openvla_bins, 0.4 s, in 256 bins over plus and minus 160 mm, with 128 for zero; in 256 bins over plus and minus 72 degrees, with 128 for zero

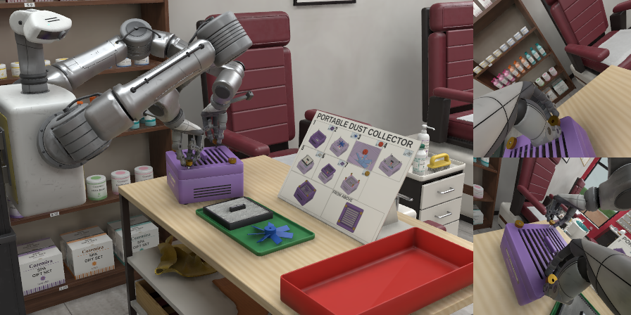R -150 7 1705, 1 95 31, 63 -24 73, 16, tips 16 34 133, 25 63 134, 6 68 135, -11 47 60. L -68 -62 1906, 1 95 31, 49 27 -83, 17, tips 16 -33 134, 26 -65 135, 7 -68 135, -11 -46 60. Base. Camera 669, -1 -95 -31

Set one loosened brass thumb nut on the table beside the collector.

128 130 129 128 131 129 43 128 118 131 128 131 129 128 133 130 128 128 128 118 110 134 127 146 134 6 127 128 129 128 128 128 128 128 127 128 128 128 128 128 128
